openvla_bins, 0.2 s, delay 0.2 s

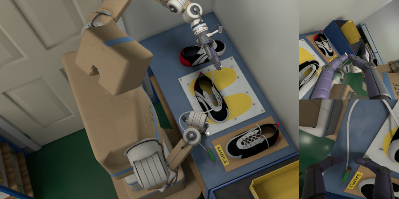R 221 179 1683, 12 41 91, 72 -66 20, 24, tips 0 -21 130, 0 20 130. L 270 -132 1445, 42 90 -6, -42 13 -90, 0, tips 0 5 147, 0 -9 148. Base. Camera 1660, -12 -41 -90

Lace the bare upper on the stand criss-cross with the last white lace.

128 131 134 127 128 128 36 128 129 128 128 127 128 128 128 128 128 128 128 0 128 128 128 128 128 128 128 128 128
